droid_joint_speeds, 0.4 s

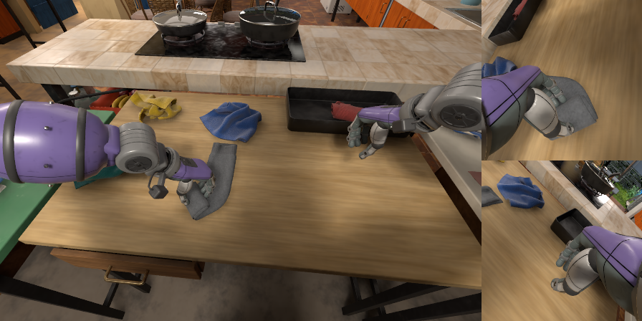R joints 114 73 -95 114 -116 53 -141, 517 -277 952, 0 0 -100, 98 20 0, 22, tips 15 28 124, 21 65 125, 4 65 125, -13 66 122. L joints 117 47 -119 111 69 -36 18, 458 115 833, -9 13 -99, -58 80 15, 38, tips 15 -20 125, 21 -73 126, 4 -73 125, -13 -74 122. Torso joints 426. Base. Head 0 49. Camera 166 0 1305, 66 0 -75, 0 -100 0

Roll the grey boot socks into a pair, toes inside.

[0.00, 0.00, 0.00, 0.00, 0.00, 0.00, 0.00, 0.76, 0.000, 0.000, 0.000, 0.000, 0.000, 0.000, 0.000, 0.000, 0.000, 0.000, 0.000, 0.000, -0.29, 0.31, 0.12, 0.11, -0.53, 0.49, 0.13, 0.60, 0.000, 0.000, 0.000, 0.000, 0.000, 0.000, 0.000, 0.000, 0.000, 0.000, 0.000, 0.000, 0.000, 0.000, 0.000, 0.000, 0.00, 0.00]
